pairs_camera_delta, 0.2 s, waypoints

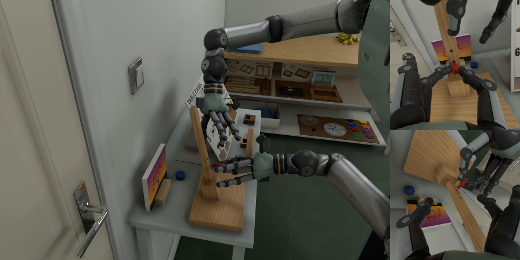R 54 34 919, -2 100 -2, 47 -1 -88, 89, tips 0 -54 145, 23 102 129, 0 52 147, -23 102 129. L 89 109 898, -96 6 27, 24 -29 93, 9, tips 0 15 144, 23 -84 143, 0 -12 146, -23 -82 144. Base. Camera 727, 0 -84 -54

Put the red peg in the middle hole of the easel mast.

R: position x=+0 y=+0 z=+0 grip=+1 thumb thumb_x=+0 thumb_y=+0 thumb_z=+0 index index_x=+0 index_y=-1 index_z=+1 middle middle_x=+0 middle_y=+0 middle_z=+0 | L: position x=-3 y=+1 z=+1 rotation rx=-0.2 ry=-0.6 rz=-1.0 grip=-9 thumb thumb_x=+0 thumb_y=-8 thumb_z=-3 index index_x=+0 index_y=-4 index_z=-3 middle middle_x=+0 middle_y=+13 middle_z=-5 ring ring_x=+0 ring_y=+0 ring_z=+0 | base forward=+0 left=+0 turn_left=+0.0
